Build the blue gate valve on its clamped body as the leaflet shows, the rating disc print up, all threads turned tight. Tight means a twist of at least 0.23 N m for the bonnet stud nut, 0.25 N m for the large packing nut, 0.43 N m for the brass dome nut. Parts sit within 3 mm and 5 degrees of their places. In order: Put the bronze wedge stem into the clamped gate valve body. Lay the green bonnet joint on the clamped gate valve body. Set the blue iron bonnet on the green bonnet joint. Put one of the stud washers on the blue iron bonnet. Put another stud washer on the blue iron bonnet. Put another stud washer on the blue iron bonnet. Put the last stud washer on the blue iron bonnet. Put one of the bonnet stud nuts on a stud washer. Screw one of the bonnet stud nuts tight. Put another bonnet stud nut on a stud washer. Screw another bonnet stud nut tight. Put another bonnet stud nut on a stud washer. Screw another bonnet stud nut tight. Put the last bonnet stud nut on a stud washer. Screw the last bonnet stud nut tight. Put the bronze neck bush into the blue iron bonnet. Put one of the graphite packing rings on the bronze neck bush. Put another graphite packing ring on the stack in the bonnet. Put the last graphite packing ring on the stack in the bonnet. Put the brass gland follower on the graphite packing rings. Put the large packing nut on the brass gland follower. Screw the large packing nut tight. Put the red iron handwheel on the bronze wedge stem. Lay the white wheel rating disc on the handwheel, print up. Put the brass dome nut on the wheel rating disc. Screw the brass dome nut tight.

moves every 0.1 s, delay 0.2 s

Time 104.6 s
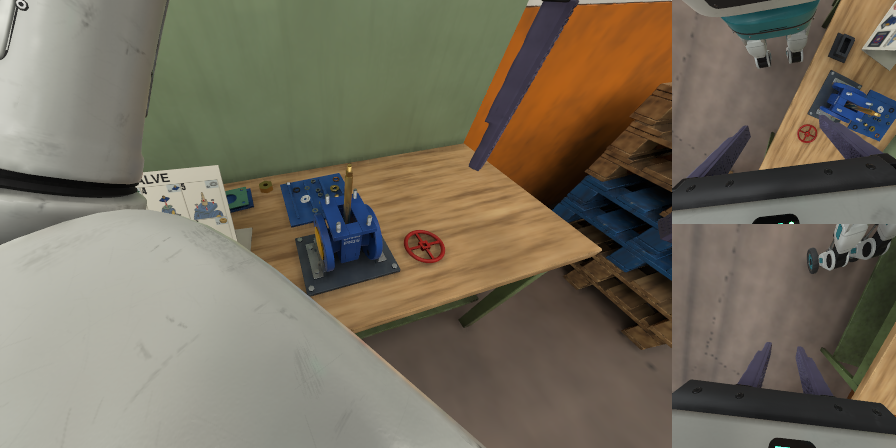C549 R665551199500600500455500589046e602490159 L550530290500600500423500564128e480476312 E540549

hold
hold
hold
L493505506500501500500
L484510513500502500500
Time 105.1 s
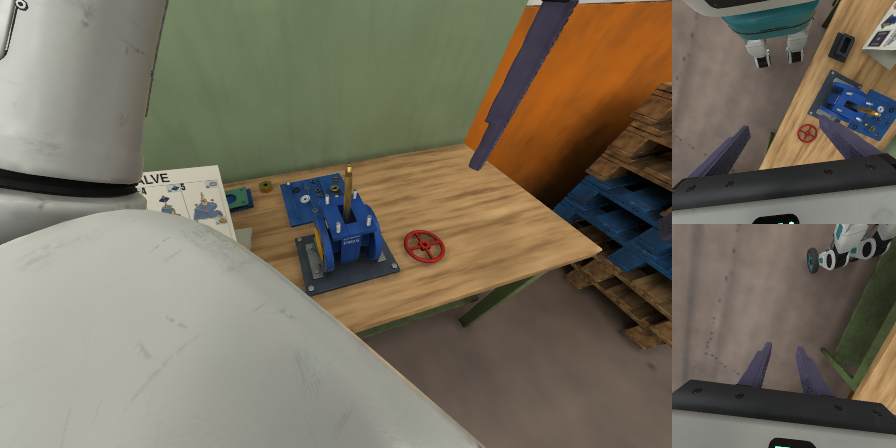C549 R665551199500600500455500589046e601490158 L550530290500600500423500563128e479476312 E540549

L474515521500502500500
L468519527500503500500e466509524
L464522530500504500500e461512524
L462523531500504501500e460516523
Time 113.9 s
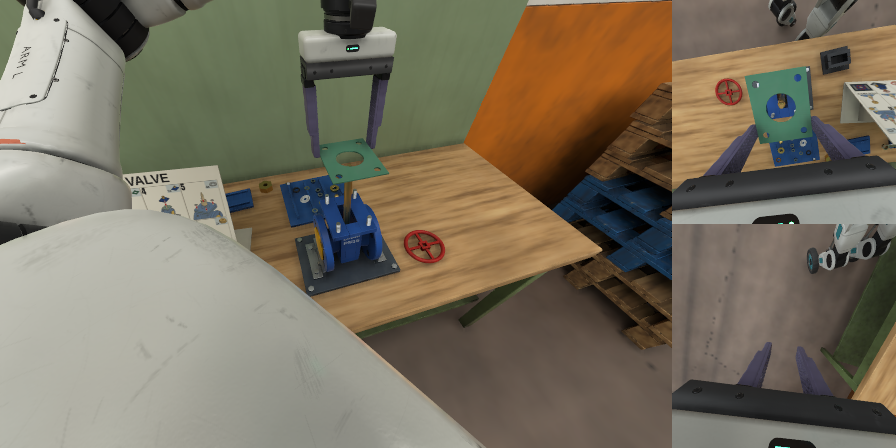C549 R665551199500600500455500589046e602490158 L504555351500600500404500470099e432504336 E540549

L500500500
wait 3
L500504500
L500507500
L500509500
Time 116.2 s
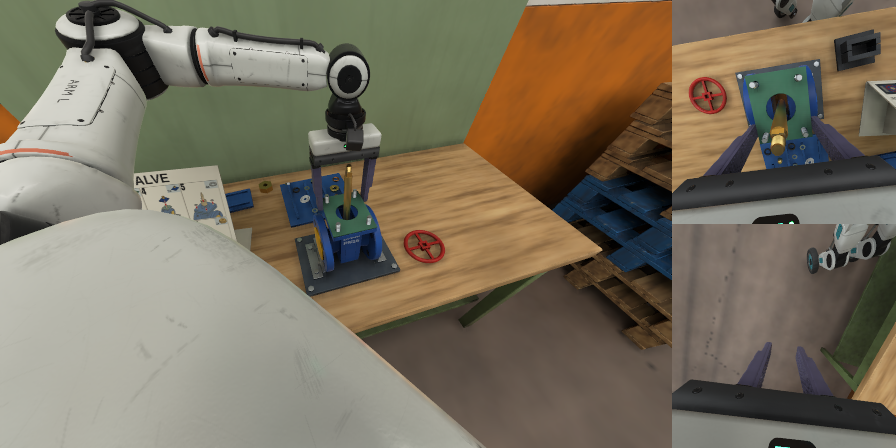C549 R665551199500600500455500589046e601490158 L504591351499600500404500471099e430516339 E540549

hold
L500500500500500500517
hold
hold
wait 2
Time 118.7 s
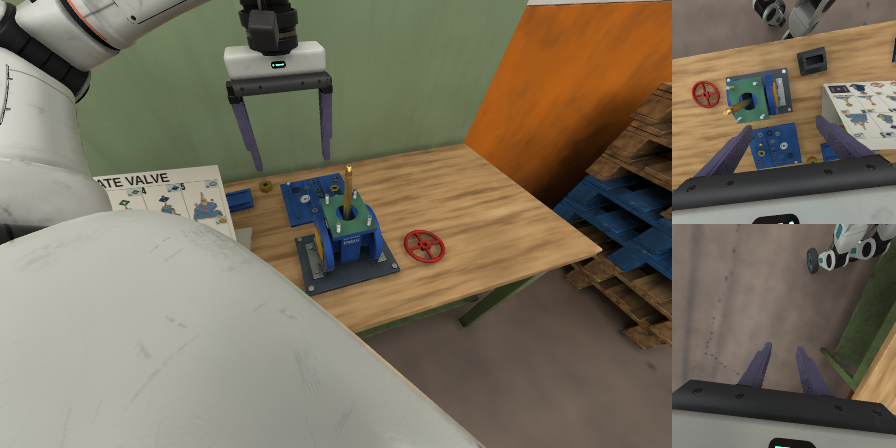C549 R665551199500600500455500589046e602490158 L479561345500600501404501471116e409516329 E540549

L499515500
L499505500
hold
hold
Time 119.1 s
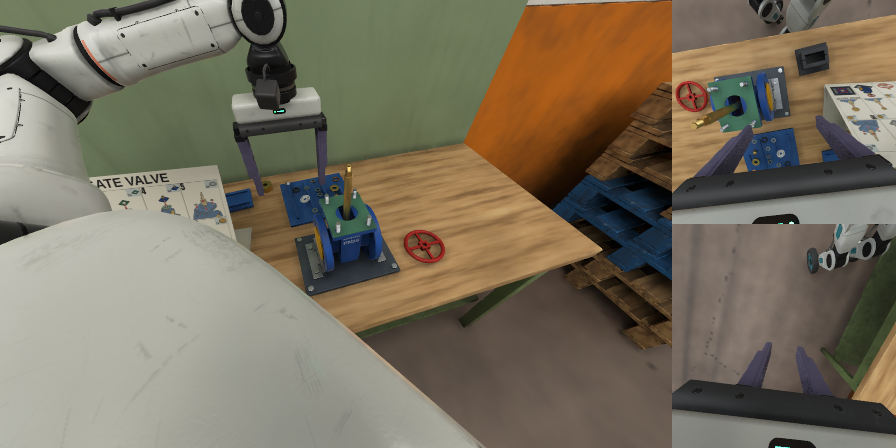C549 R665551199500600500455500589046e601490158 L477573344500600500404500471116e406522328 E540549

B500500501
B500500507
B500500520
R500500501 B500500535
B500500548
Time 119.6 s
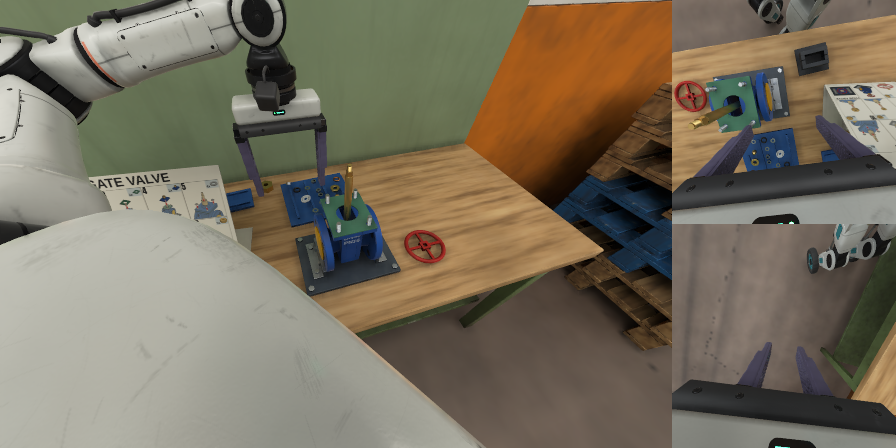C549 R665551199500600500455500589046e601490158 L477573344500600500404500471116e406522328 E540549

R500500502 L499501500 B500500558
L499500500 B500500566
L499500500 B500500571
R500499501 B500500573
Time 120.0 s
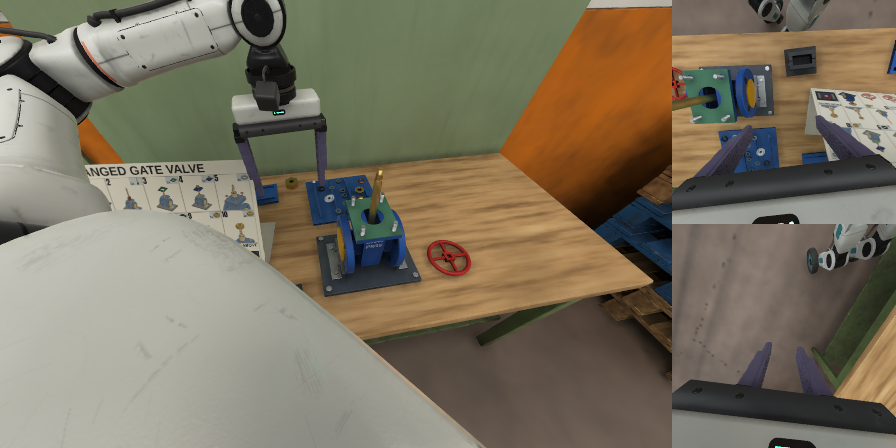C549 R665551199500600500455500589046e602490159 L477573344500600500404500471116e406522328 E540549

B500500572
R500500500 B500500569
B500500562
B500500552
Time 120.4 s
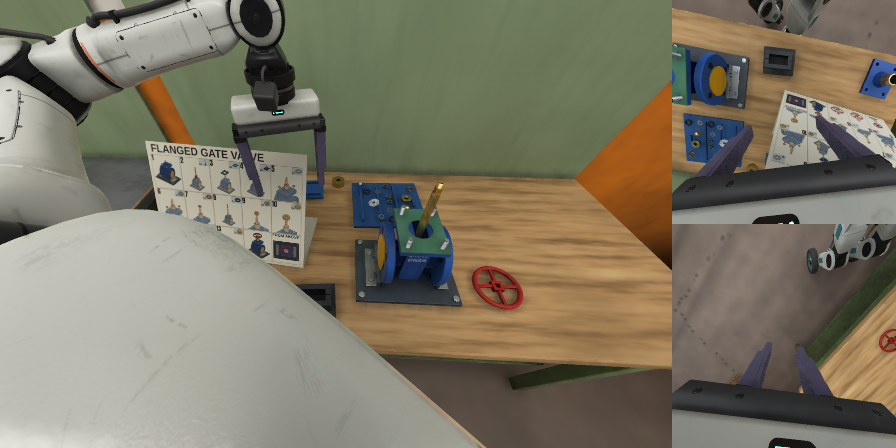C549 R665551200500600500455500589046e602490159 L477573344500600500404500471116e405522328 E540549

R500500499 B500500540
L501500500 B500500526
R500500498 B500500512
L502500500
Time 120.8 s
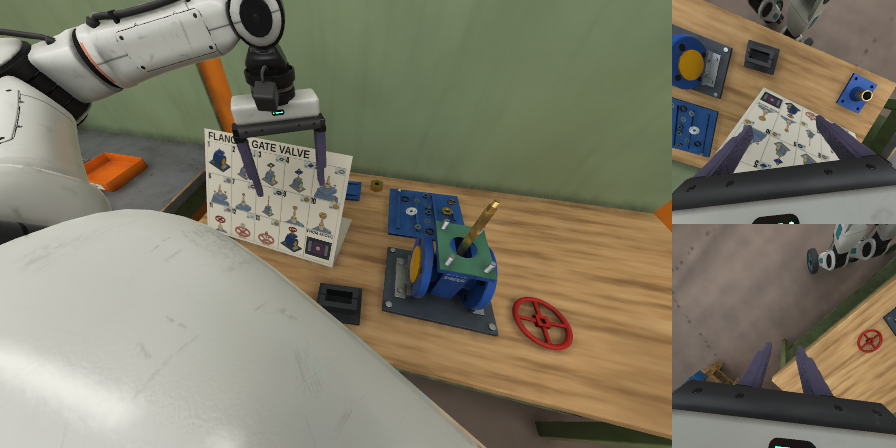C549 R665551200500600500455500589046e602490159 L477574344500600500404500471116e405522328 E540549

hold
L500500500
R500500500
hold
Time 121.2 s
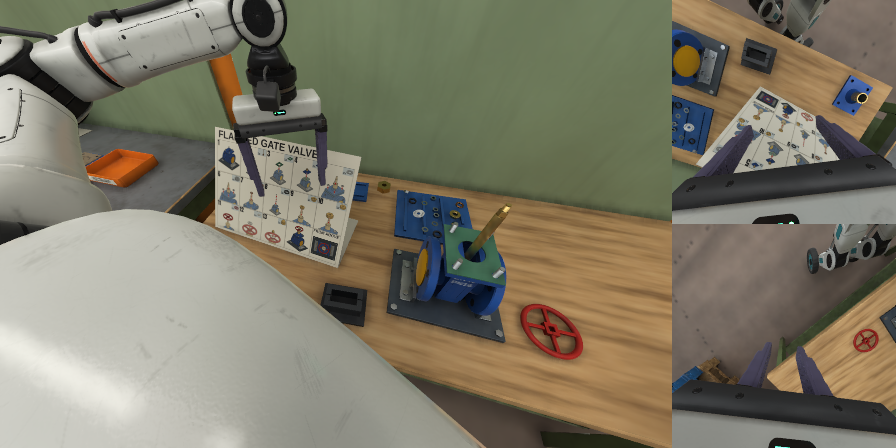C549 R665551199500600500455500589046e601490159 L477573344500600500404500471116e406522328 E540549

hold
L491502504500500500496
L481505508500501500487
L469508513
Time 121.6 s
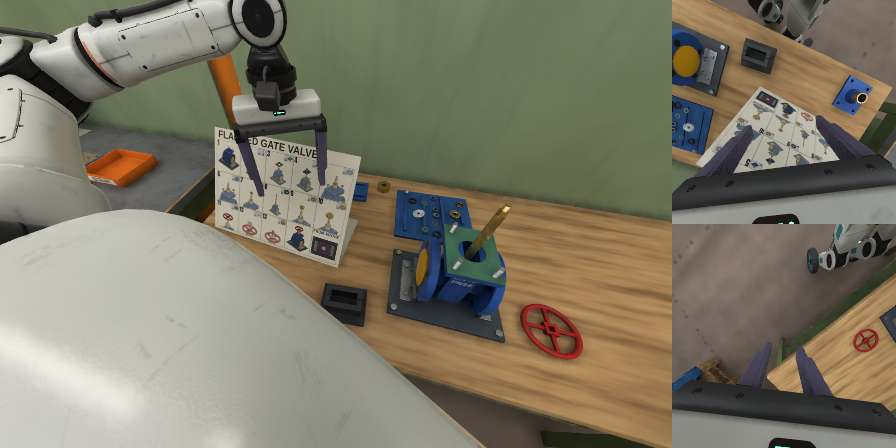C549 R665551199500600500455500589046e602490158 L477574344500600500404500471116e406522328 E540549

L461510515500502500477
L455513514
L453516511500502500489
L452521504500502501500
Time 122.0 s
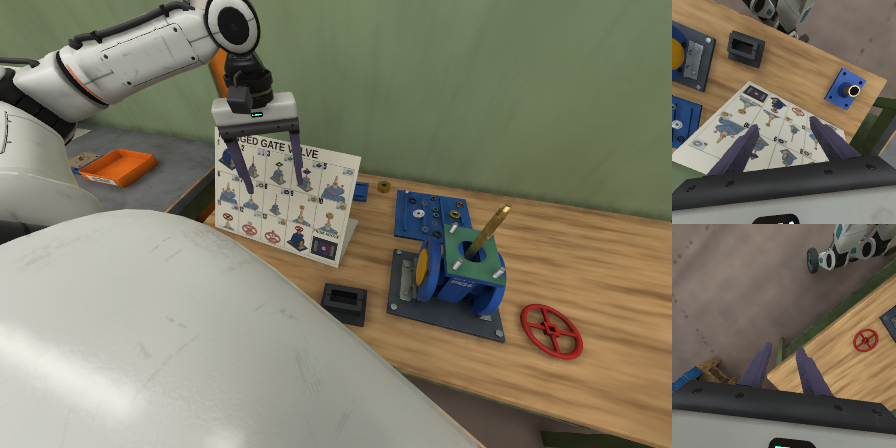C549 R665551199500600500455500589046e602490158 L465577349500600500404500473093e398529322 E540549

L454524497501502501492
L456526489501502501500
L458526482500502501500e478517455
L460524475500502501500e478504449
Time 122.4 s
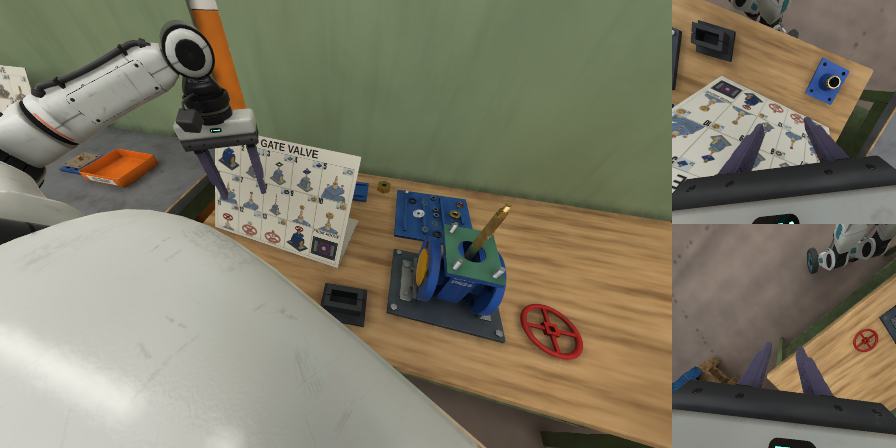C549 R665551199500600500455500589046e602490158 L445585351500600500403500476074e387540308 E540549

L462521471500502501497e479493445
L463520468500502500500e484487443
L465521468500502500500
L470526473
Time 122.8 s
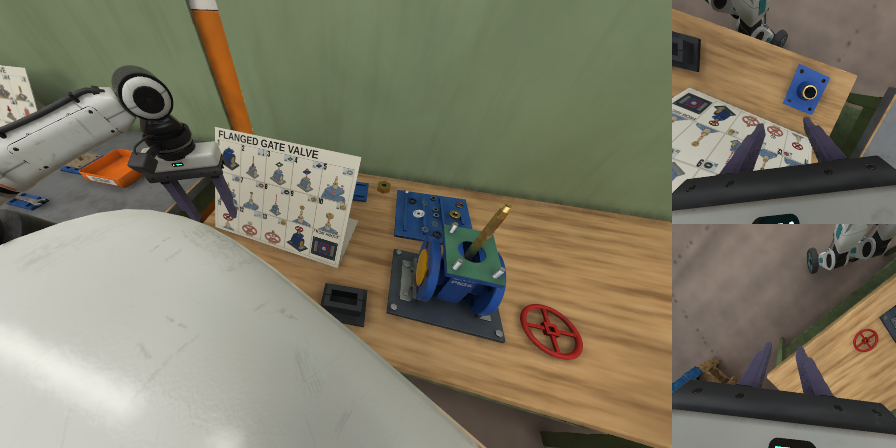C549 R665551199500600500455500589046e602490158 L427596340500600500402500479071e378544286 E540549

L477531479499501500500
L487530488e501503482
L496524496e501505495
L500513500
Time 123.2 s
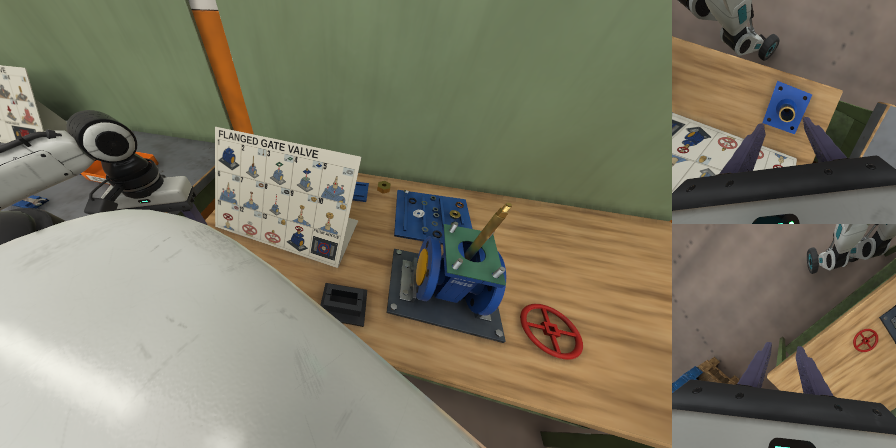C549 R665551199500600500455500589046e602490159 L414607329500600500402500481071e375542264 E540549

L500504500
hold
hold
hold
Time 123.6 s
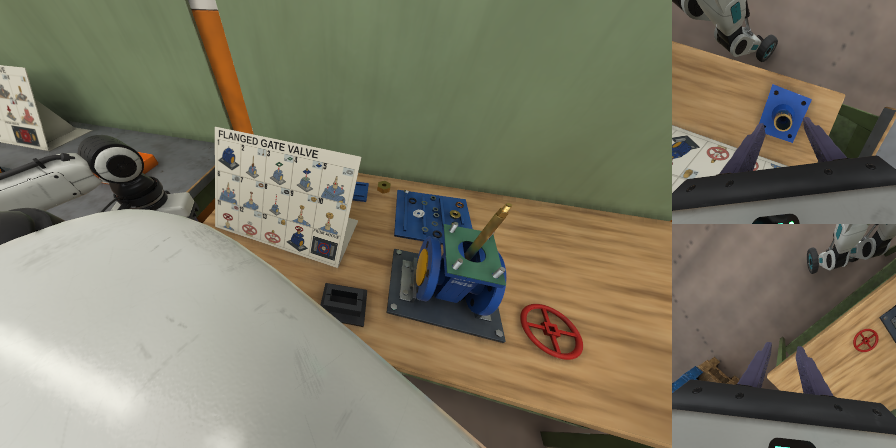C549 R665551199500600500455500589046e601490158 L413614327500600500402500481071e375543263 E540549

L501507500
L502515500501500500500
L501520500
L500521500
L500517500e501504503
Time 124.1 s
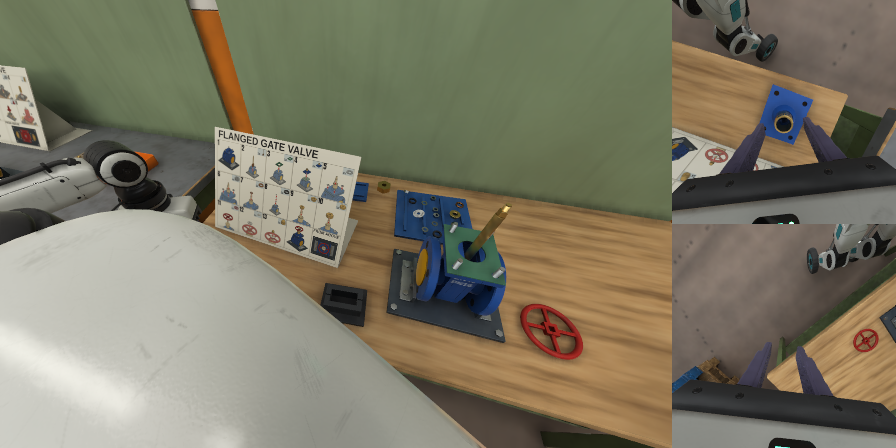C549 R665551199500600500455500589046e601490158 L413617328500600500402500481071e375543263 E540549

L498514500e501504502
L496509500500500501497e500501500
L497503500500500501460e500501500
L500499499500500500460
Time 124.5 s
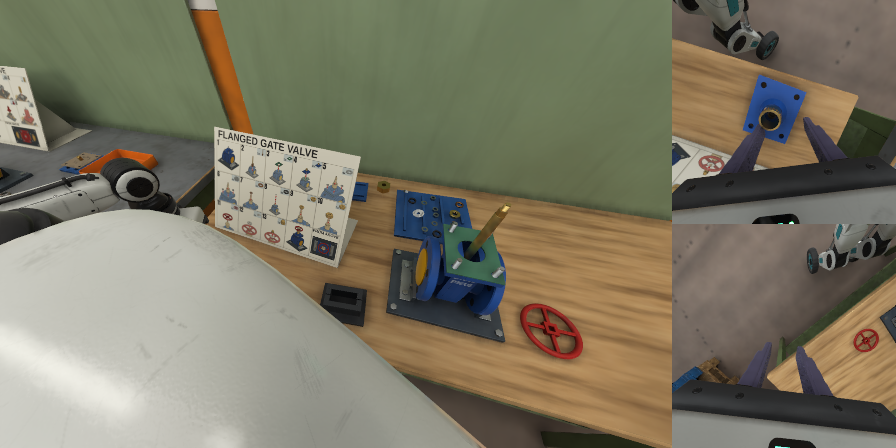C549 R665551199500600500455500589046e601490158 L414624328500600501402500481072e375544264 E540549

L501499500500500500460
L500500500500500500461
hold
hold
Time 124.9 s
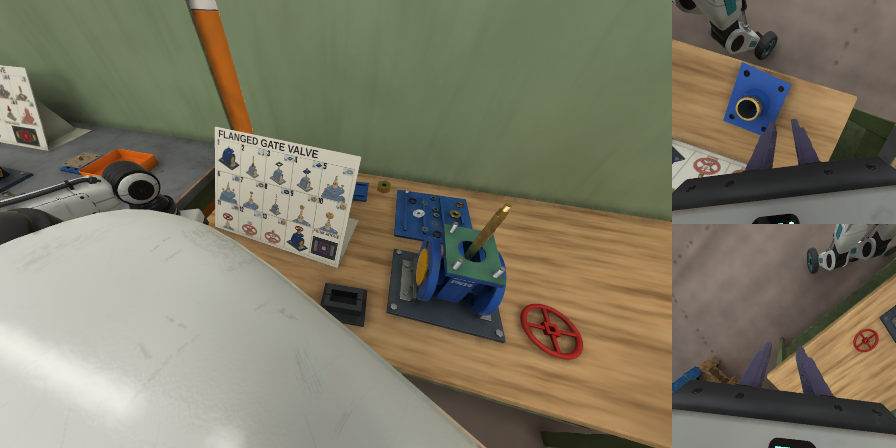C549 R665551199500600500455500589046e601490158 L413625327500600500402500481020e375544264 E540549

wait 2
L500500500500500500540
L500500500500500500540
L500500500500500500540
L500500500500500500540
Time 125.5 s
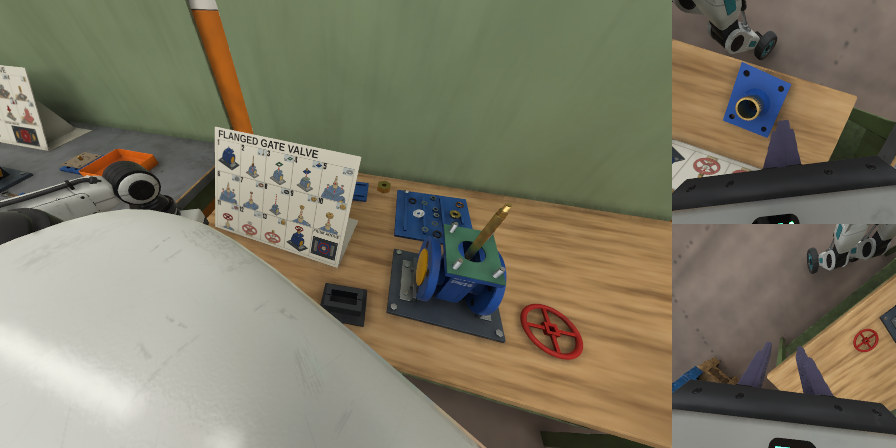C549 R665551199500600500455500589046e601490158 L413625327500600500402500481000e375544264 E540549

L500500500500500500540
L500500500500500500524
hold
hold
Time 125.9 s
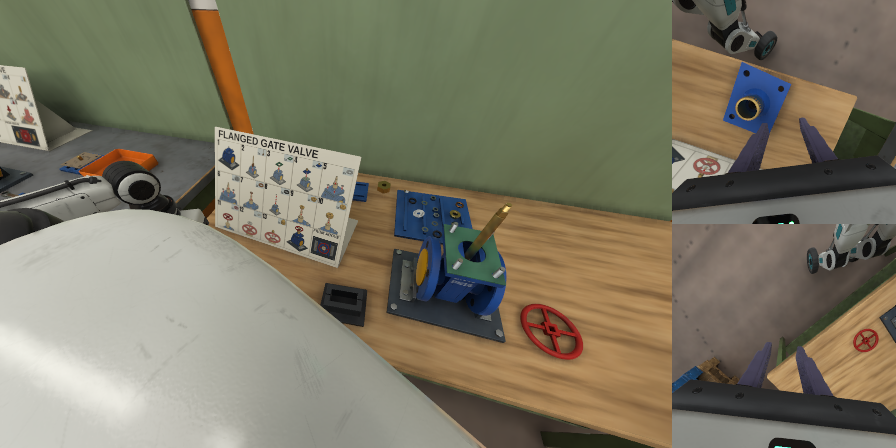C549 R665551199500600500455500589046e601490158 L413625327500600500402500481067e375544264 E540549

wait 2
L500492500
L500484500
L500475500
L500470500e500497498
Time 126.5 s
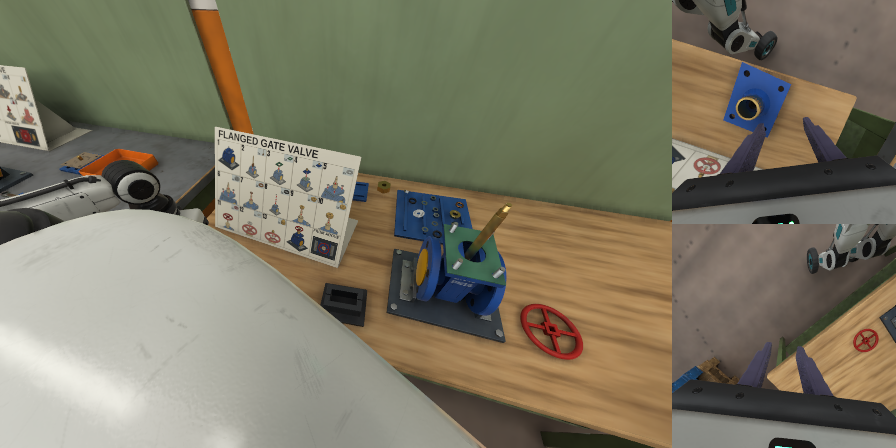C549 R665551199500600500455500589046e602490158 L413624327500600500402500481070e375544264 E540549

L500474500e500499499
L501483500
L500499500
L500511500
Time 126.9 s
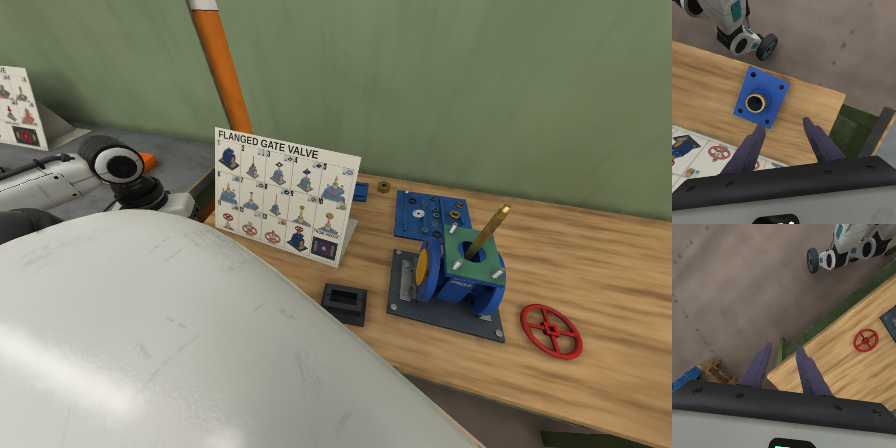C549 R665551199500600500455500589046e601490158 L413613328500600501402500481070e375543263 E540549

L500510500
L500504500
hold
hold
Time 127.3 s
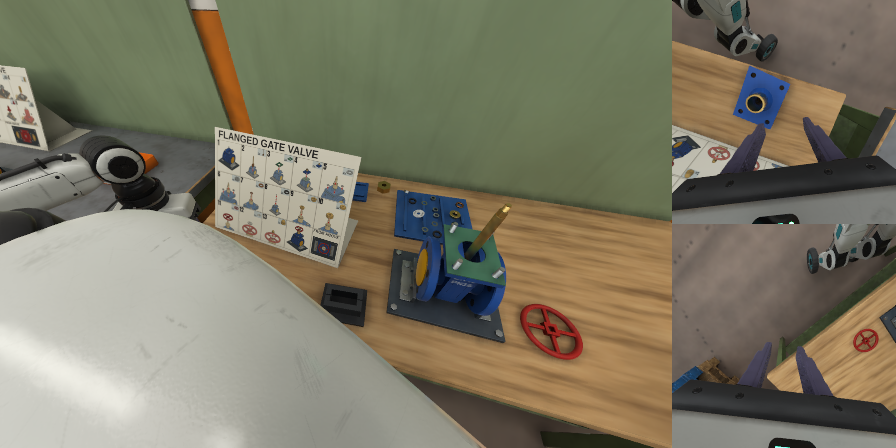C549 R665551199500600500455500589046e602490158 L414614327500600500402500481070e375542263 E540549

hold
L505495496499500500500
L512490491497500499500e500501504
L520486486495500499500e500501510
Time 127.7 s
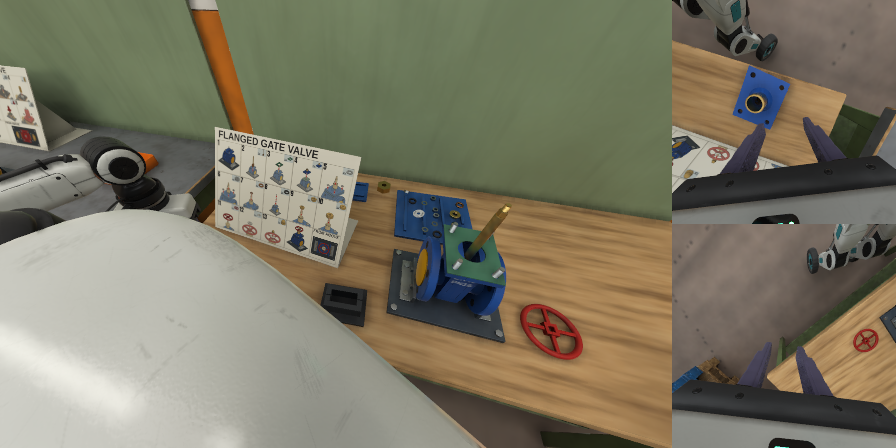C549 R665551199500600500455500589046e602490158 L414614327500600500402500481070e375542263 E540549

L525485483494501499500e500499514
L526494482493501499500e500498517
L523505484494500499500e500499515
L514513490496500499500e500500509
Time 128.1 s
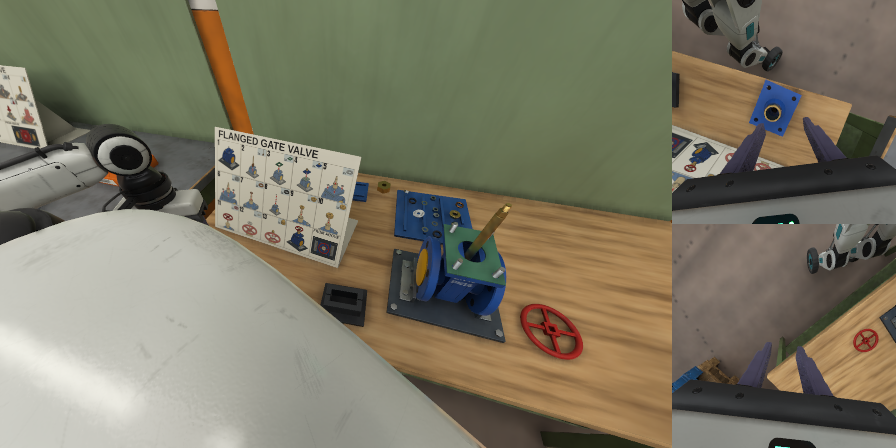C549 R665551199500600500455500589046e601490158 L423608321501600493402500482070e375542266 E540549

L505516497e500500504
L500511500
hold
hold
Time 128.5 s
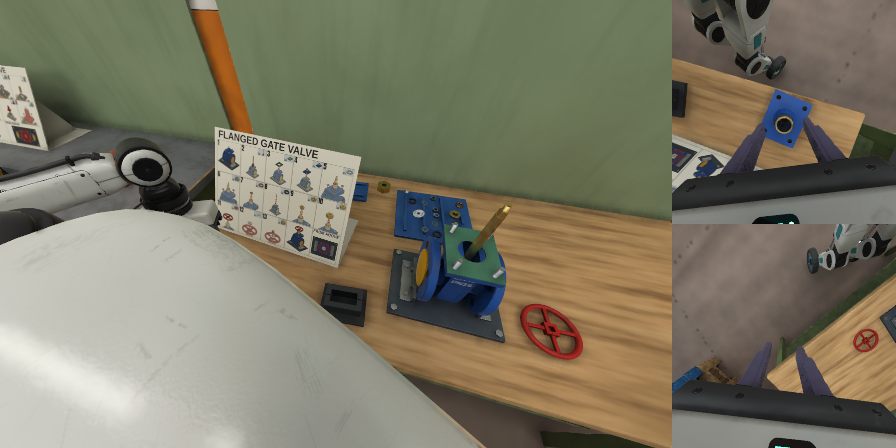C549 R665551199500600500455500589046e602490158 L428614318502599488402500482070e375542271 E540549

hold
hold
L500507500500499500500
L501515500
L501520500
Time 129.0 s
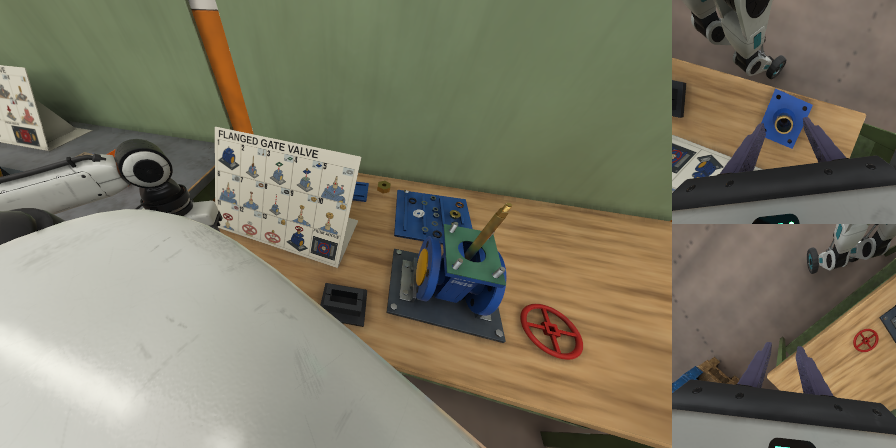C549 R665551199500600500455500589046e601490158 L428614318502599488402500482070e375542271 E540549

L500521501e500503502
L500517500
L500512500
L500506500
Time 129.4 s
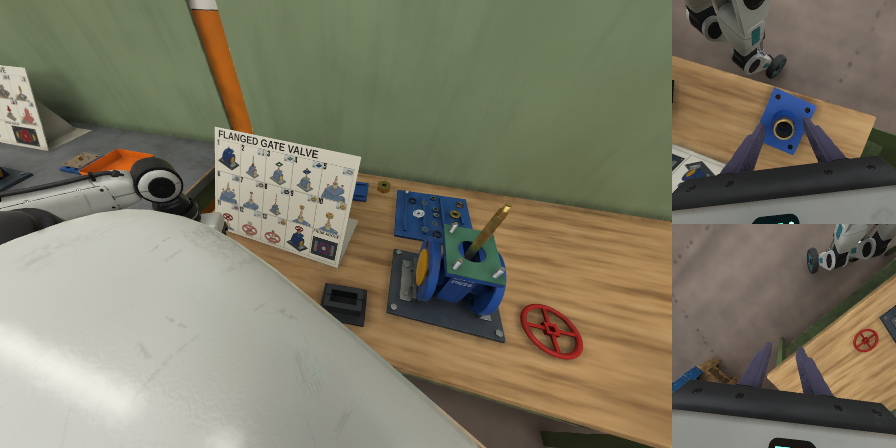C549 R665551199500600500455500589046e601490158 L428623318502599488402500481070e375542273 E540549

hold
hold
L500500500500500500460
L500500500500500500460
L500500500500500500460
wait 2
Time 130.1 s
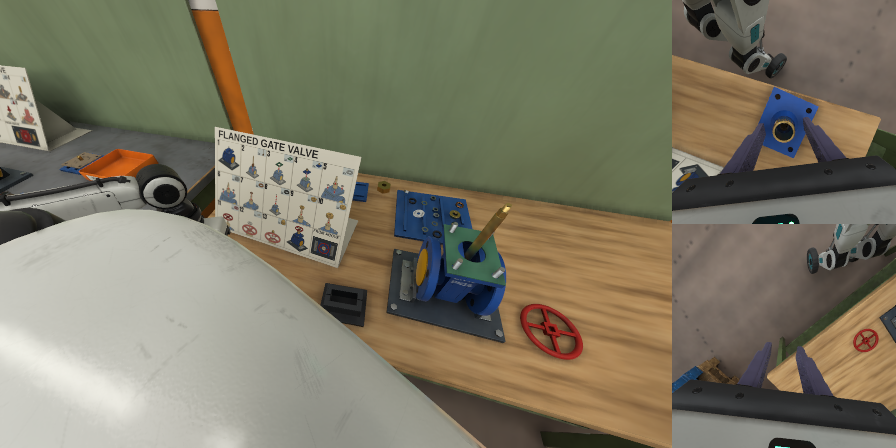C549 R665551199500600500455500589046e602490158 L428625318502599488402500481070e375542273 E540549

L500500500500500500460
L500500500500500500464
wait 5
L500494500
L501486500
L504473502
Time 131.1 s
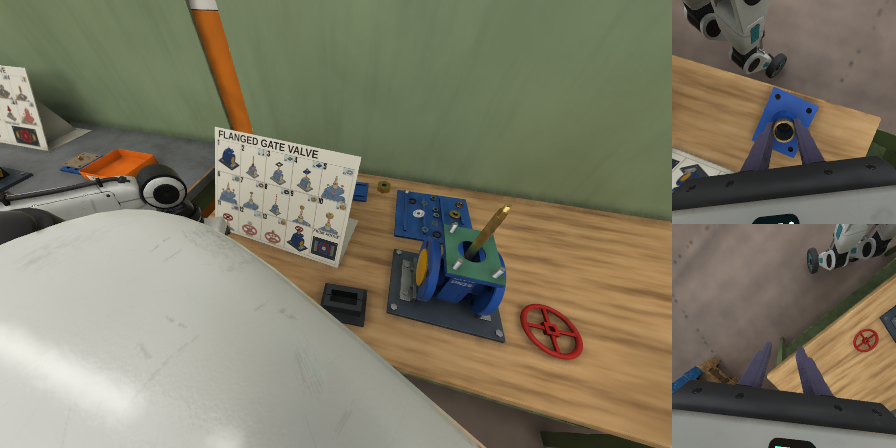C549 R665551199500600500455500589046e602490158 L428625318502599488402500481036e375542273 E540549

L509463504e500502504
L518455509
L528454512501499499500
L535458514
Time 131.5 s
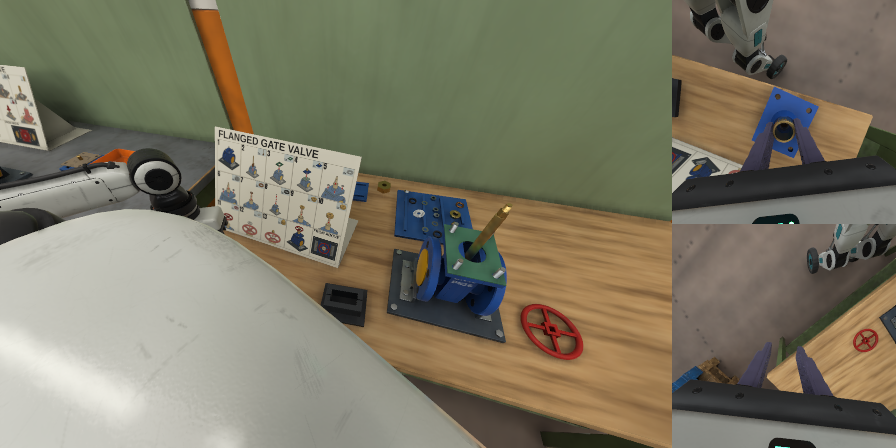C549 R665551199500600500455500589046e602490158 L429616318502599488402500481036e375542274 E540549

L538462514500499500500e514496551
L539463515500499500500e520494554
L539463516501498500500e522488551
L539464514e525485547
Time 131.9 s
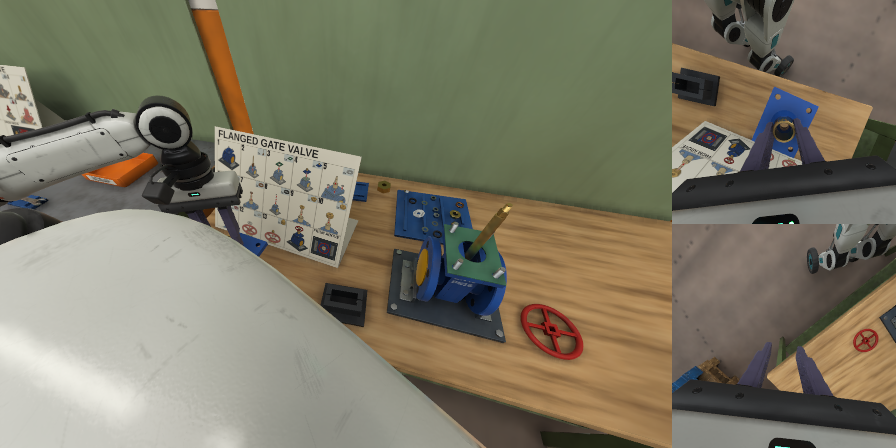C549 R665551199500600500455500589046e602490158 L443599324502599488402500480036e379540292 E540549

L539464514500499499500
L539462515501499499500
L539463514501499499500
L539463514501499499500
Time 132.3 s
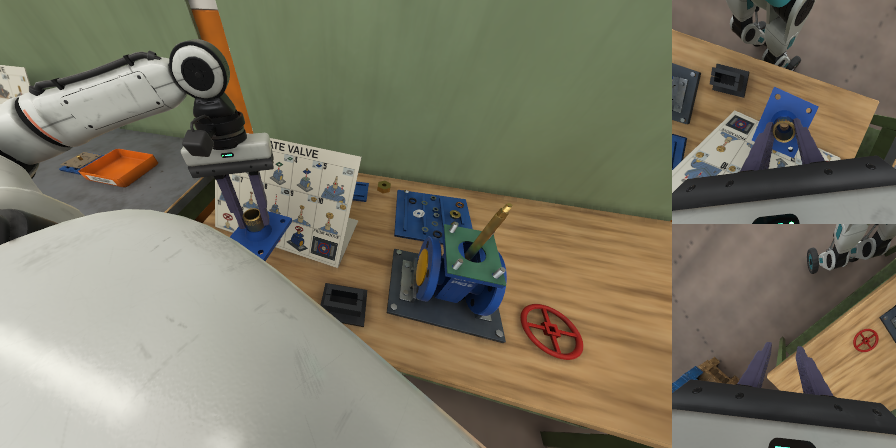C549 R665551199500600500455500589046e602490158 L460584331502599488403499478036e390534313 E540549

L539463514
L539463514500499500500
L540463514501498500500e540477522
L542465511501498499500e540476517
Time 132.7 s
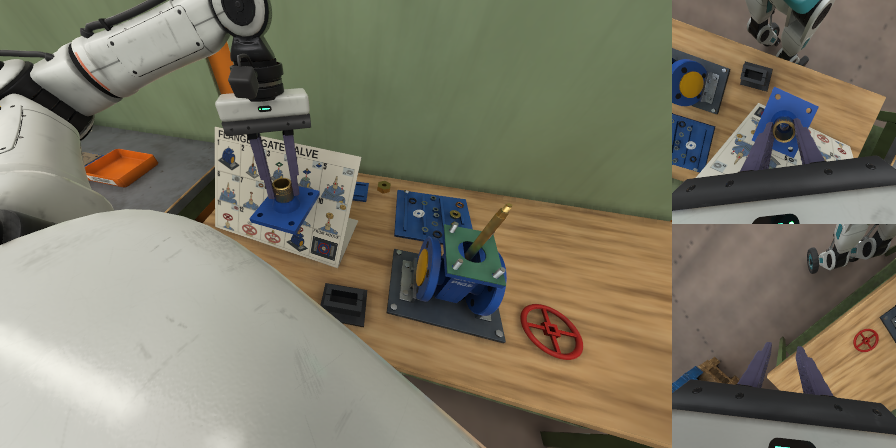C549 R665551199500600500455500589046e602490158 L477570337503599488403500476036e405526328 E540549

L545469507e542477514
L547474502500499500500e545479512
L549477500501499500500e546479508
L550479497501499499500e547482505
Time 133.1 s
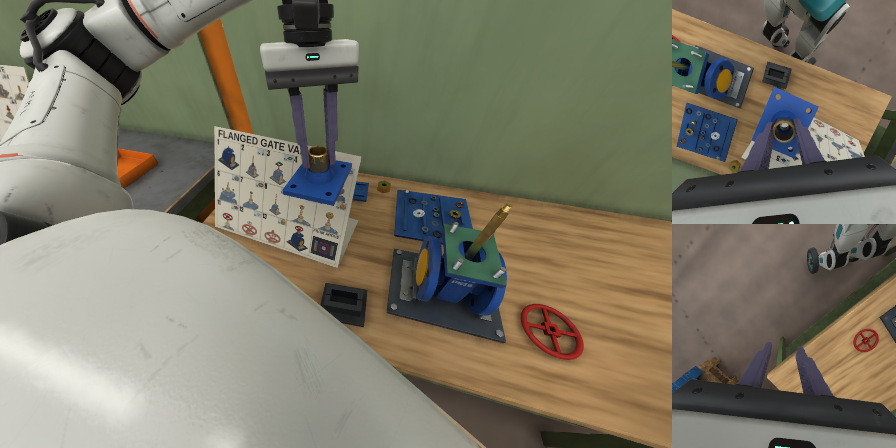C549 R665551199500600500455500589046e601490158 L495556342503599488403500474036e424516337 E540549

L551479496501498499500e547483501
L551480496e548482497
L551481496e547477491
L551480496500499499500e547478487
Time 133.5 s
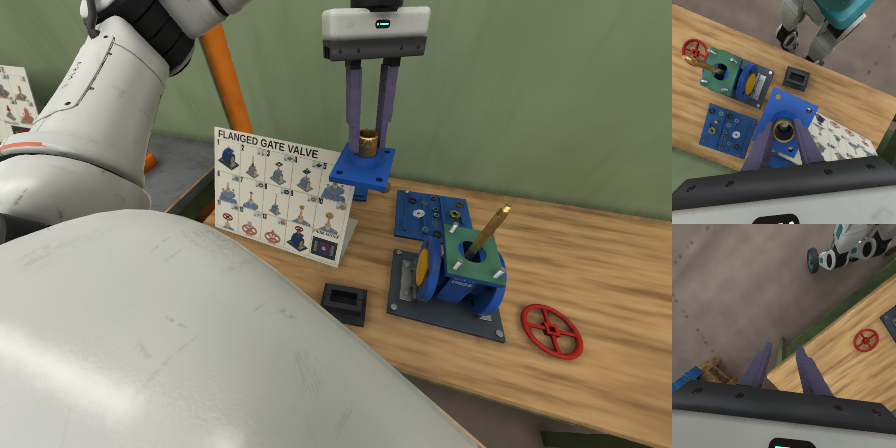C549 R665551199500600500455500589046e601490158 L514549342503599488404499472036e445508340 E540549

L550479497501498499500e550483484
L550480497e552488480
L549482497501499499500e554490476
L546491496e549496475
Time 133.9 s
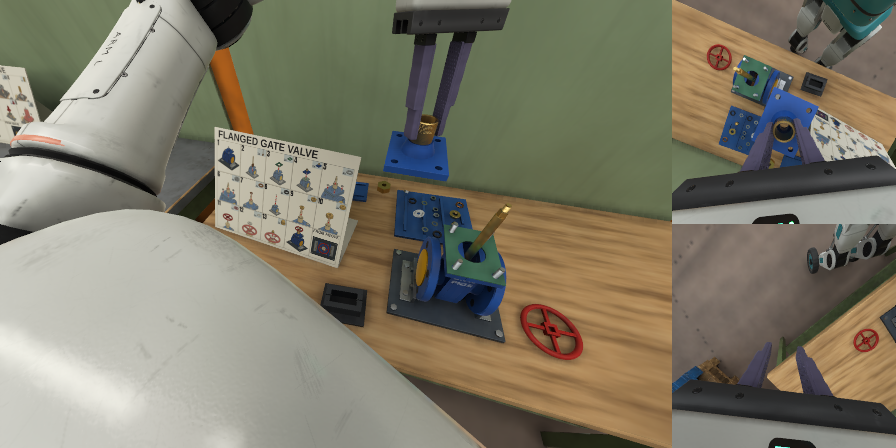C549 R665551199500600500455500589046e601490158 L539542341503599488405499470036e467500335 E540549

L539502496501499500500e541504477
L522512498e521508490
L506515500500499499500e500507503
L497509502e493504506
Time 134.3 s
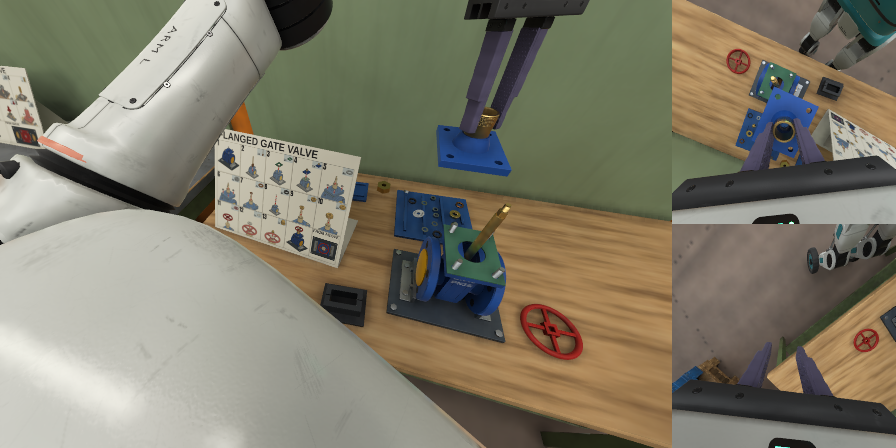C549 R665551199500600500455500589046e601490158 L559540339503599488405499469036e489499325 E540549

L497499501500500500500e497501501
Le500498498
hold
hold
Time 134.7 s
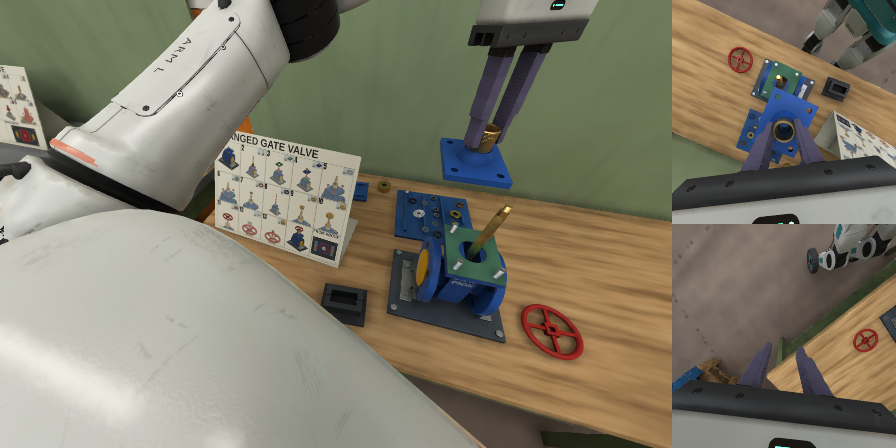C549 R665551199500600500455500589046e602490158 L561545339504599489405500468036e490501327 E540549

hold
hold
hold
hold
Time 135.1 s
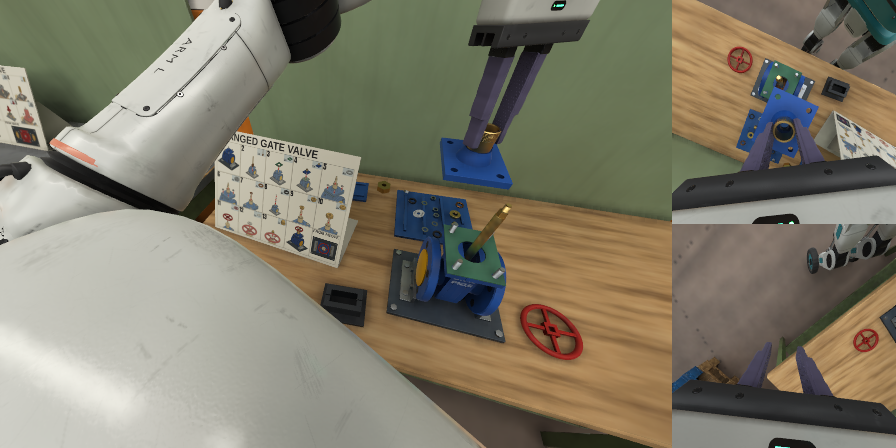C549 R665551199500600500455500589046e601490158 L561545339504599489405500468036e490501327 E540549

hold
hold
L499495499
hold
L499495499
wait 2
L501495492
L503496485
L505496480
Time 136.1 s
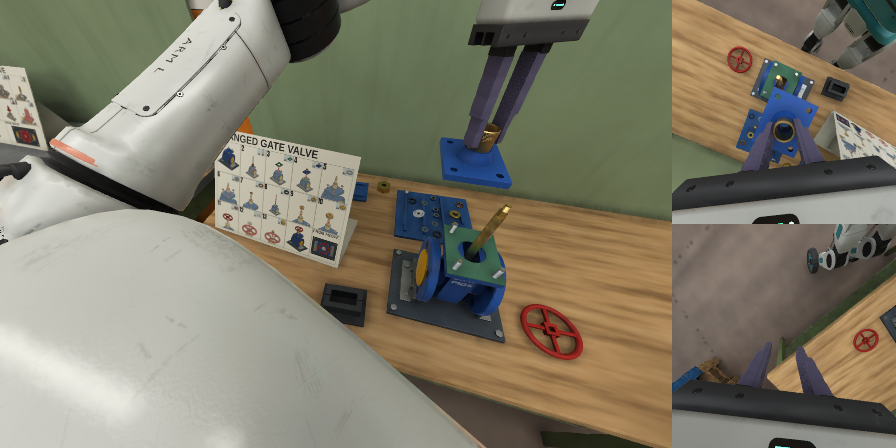C549 R665551199500600500455500589046e601490158 L561545339504599489405500468036e490501327 E540549

L505496480
L506496479
L506496479e503496495
L506496479e503495494
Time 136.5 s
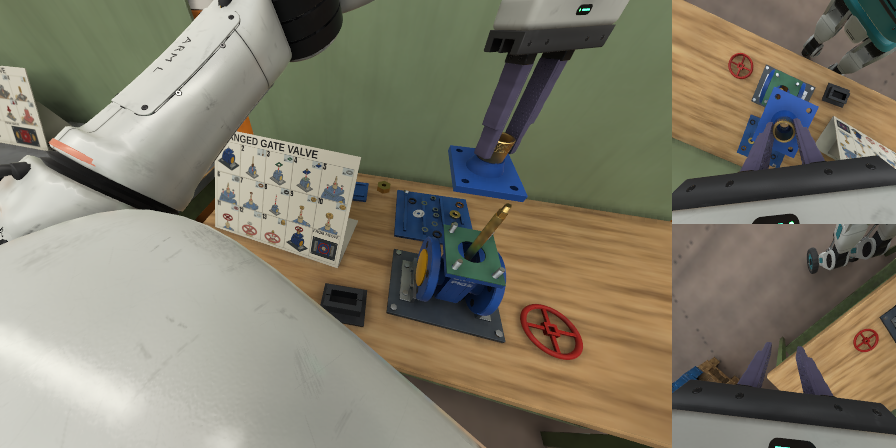C549 R665551199500600500455500589046e601490158 L563545331504599489405500468036e490501326 E540549

L505496480e503496495
L505496480e504497495
L505497480e505497495
L505499482e504498495
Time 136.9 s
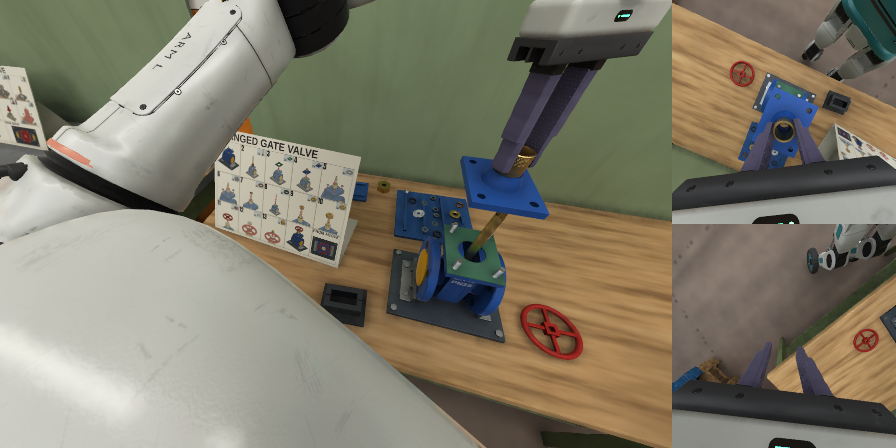C549 R665551199500600500455500589046e601490158 L566546322504599489405500468036e491500325 E540549

L504502486e503500497
L501511492e500505503
L500519498e498508506
L499515501e498507505
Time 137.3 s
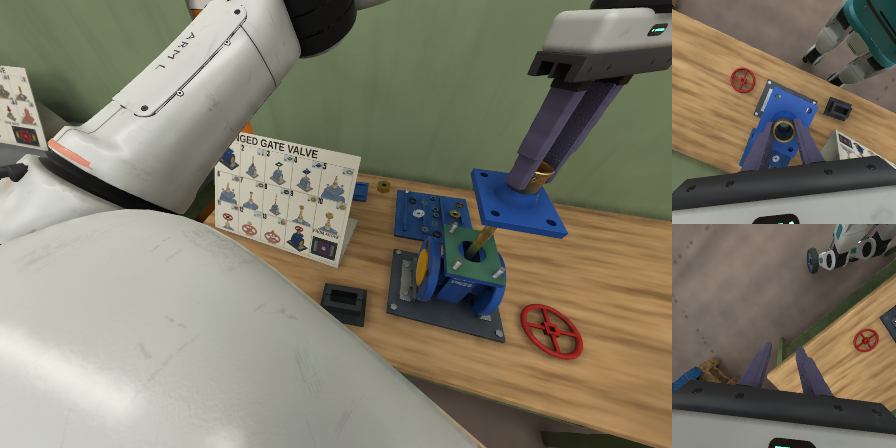C549 R665551199500600500455500589046e601490158 L568548315504599489405500468036e493499323 E540549

L499505500e499503502
L499499499e499500501
L499502499e499501501
L499515500e498506504
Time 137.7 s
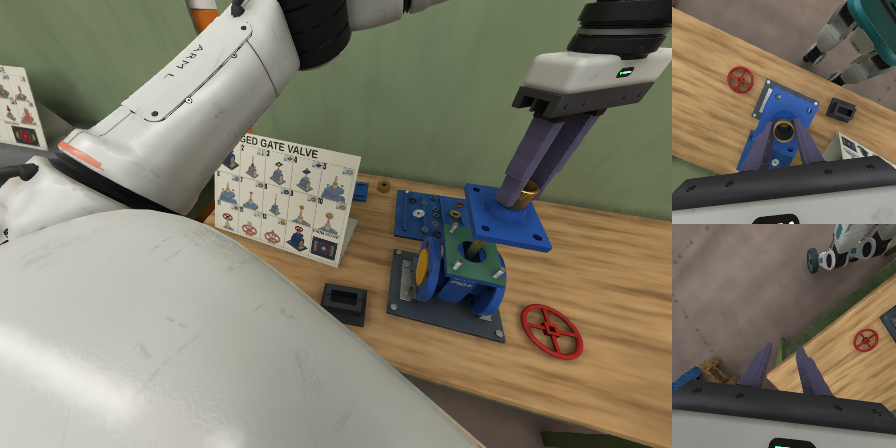C549 R665551199500600500455500589046e601490158 L568555315504599489405500468036e492503326 E540549

L500529500e498513507
L499535500e499516508
L499532499e499515507
L499520499e500509504
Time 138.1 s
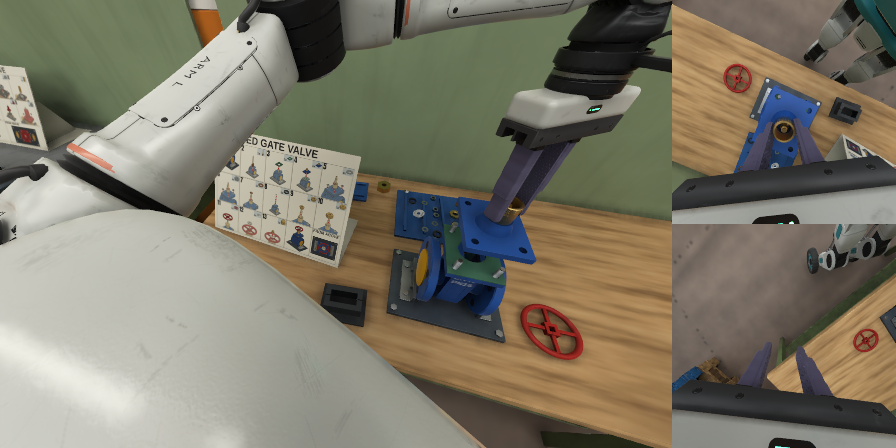C549 R665551199500600500455500589046e601490158 L569565315504599489405500468036e491506328 E540549

L499507499e501503501
L500500499e500501500
L499501499e500501500
L499505500e500503501
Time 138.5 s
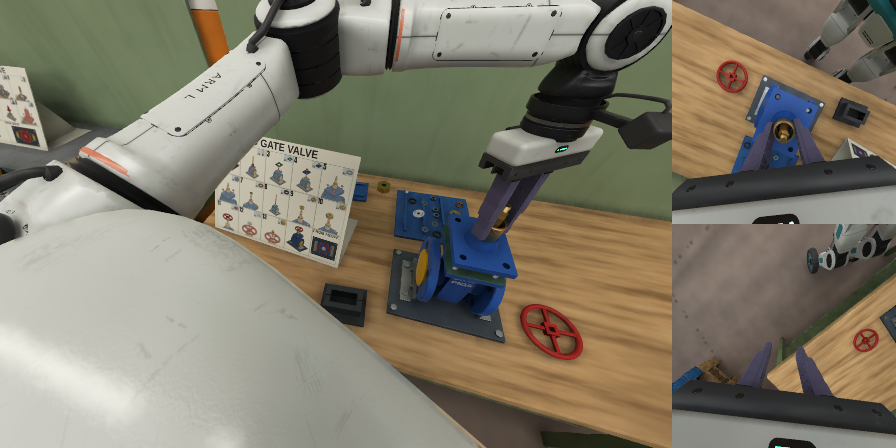C549 R665551199500600500455500589046e601490158 L568575315504599489405500468036e491511330 E540549

L499508500e499504502
L500507500e500503501
L500503499e501502500
L499499499e501500500
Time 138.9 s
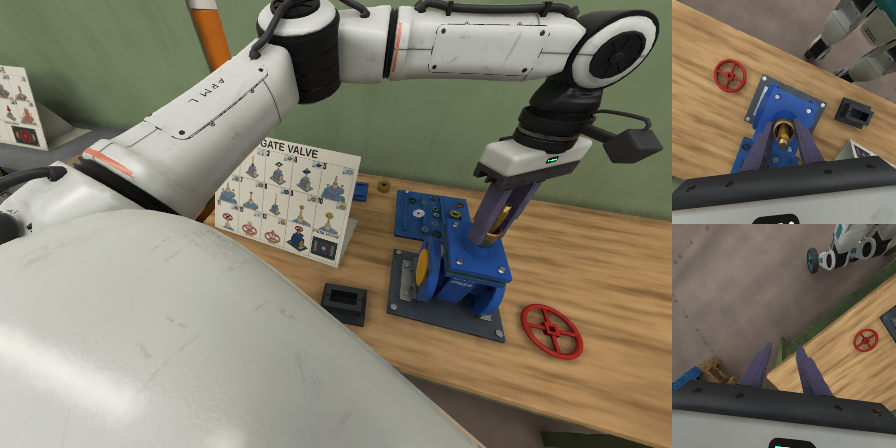C549 R665551199500600500455500589046e601490158 L568579315504599489405500468036e491513331 E540549

L499497499e500499500
Le500499500
hold
L500501500500500500524
hold
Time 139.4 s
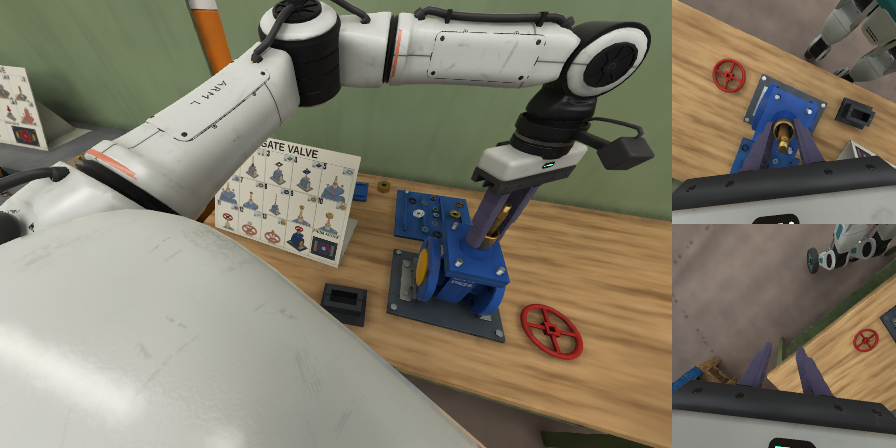C549 R665551199500600500455500589046e601490158 L568580315504599489405500468036e491514331 E540549

hold
hold
hold
hold
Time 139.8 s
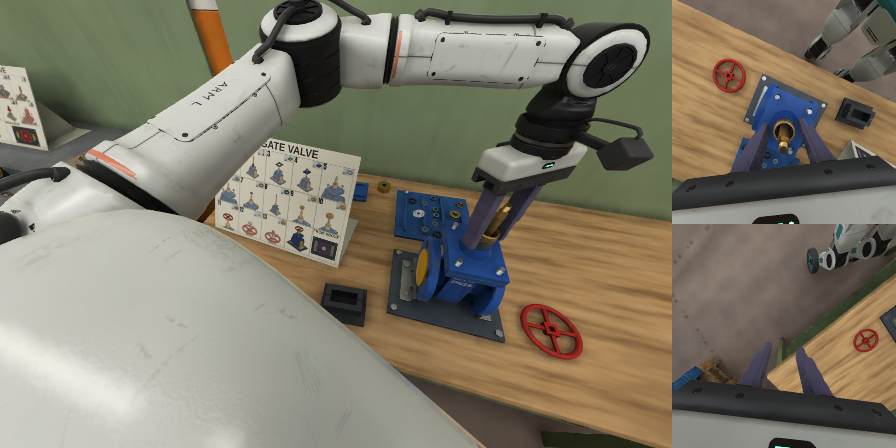C549 R665551199500600500455500589046e601490158 L569580316504599489405500468060e491514331 E540549

L499500500
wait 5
L501501500
hold
hold
hold
